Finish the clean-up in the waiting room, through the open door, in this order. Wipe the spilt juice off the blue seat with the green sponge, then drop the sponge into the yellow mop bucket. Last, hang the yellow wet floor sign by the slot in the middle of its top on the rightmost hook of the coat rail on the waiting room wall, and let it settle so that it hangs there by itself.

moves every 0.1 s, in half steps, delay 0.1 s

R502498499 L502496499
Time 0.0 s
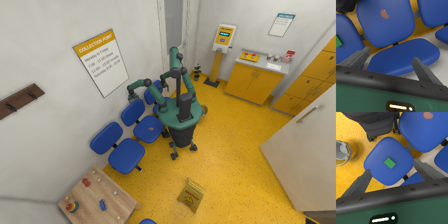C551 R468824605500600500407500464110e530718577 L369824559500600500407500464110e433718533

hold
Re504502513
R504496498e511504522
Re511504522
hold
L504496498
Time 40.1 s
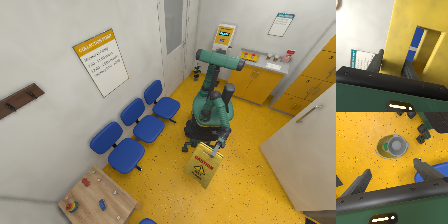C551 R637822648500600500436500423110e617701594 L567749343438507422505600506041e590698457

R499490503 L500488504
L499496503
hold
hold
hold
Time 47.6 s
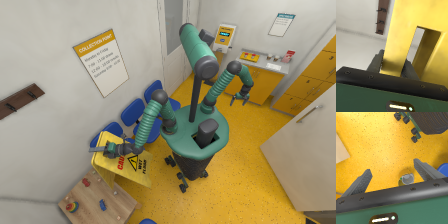C551 R649749453500600501400500509110e594628439 L359675336400504506504600498041e464625383

B500569436
B501567437
B501565439
B500563442
B500560445
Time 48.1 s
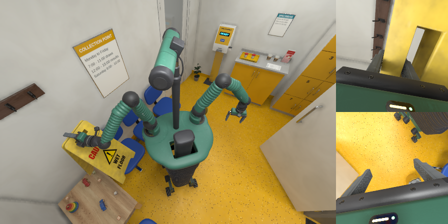C551 R622749410500600501405500532110e566628410 L313676366405507530506600498041e428625385

B500556448
B500553451
B499549454
B499545458
B499541462
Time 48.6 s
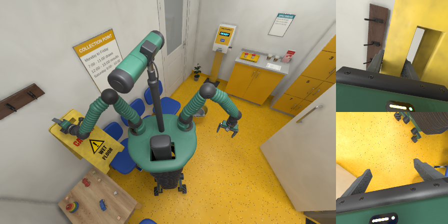C551 R596748382500600501413500549110e541628392 L283677395412509547509600497041e401624394

B500536466
B500532471
B499527475
B499522479
B499517484
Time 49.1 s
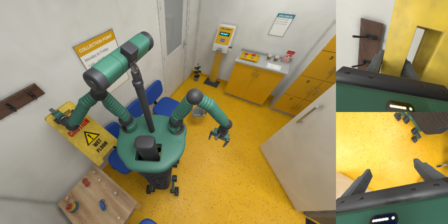C551 R578748369500600500419500558110e525628384 L269676415417508556507600496041e386624401

B499512489
B500507493
L511490499498500496500
hold
hold
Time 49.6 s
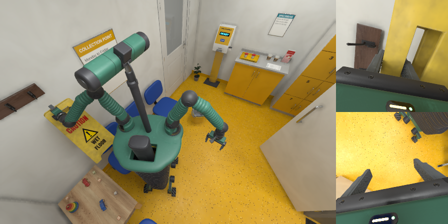C551 R575749366500600500420500560110e521628382 L267675419418505558503600496041e382624402

hold
hold
hold
hold
hold
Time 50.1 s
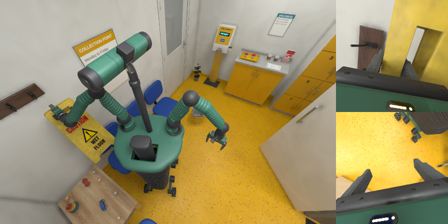C551 R575749366500600500420500560110e521628383 L267675419418505558503600496041e381625402

hold
hold
L491454500496500493500
L475422499490500476500
L468394494487498478500
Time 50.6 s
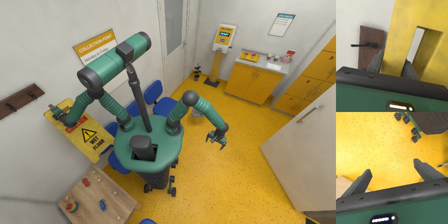C551 R575749366500600500420500560110e521628382 L265671419420512558510599494041e385624403

L468392494487498487500
L465392497491500491500
L462394499493498490500
L462396499492498488500
L462400501489500487500
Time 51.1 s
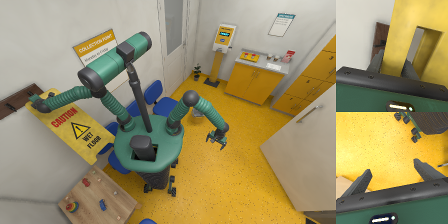C551 R575749366500600500420500560110e521628382 L254643418423533555528594482041e381625403

L458418505489498487500
L454440511491498491500
L457470521496498496500
L464496527
L470508526
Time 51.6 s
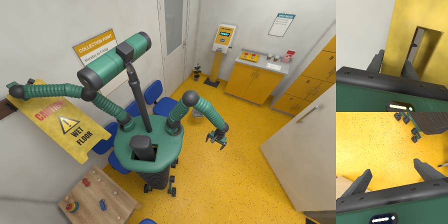C551 R575749366500600500420500560110e521628382 L242632421424540552533592477041e366630403

L482510522
L488512517
L492510515
L493510512497502495500
L496512511
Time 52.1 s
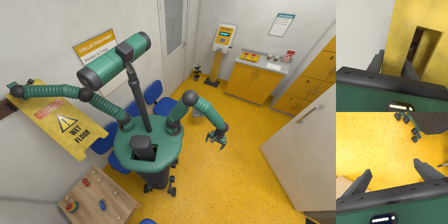C551 R575749366500600500420500560110e521628382 L236636426424539552532592478041e361632404

L498514510
L495512509
L495510509498500496500
L499512507
L502512508
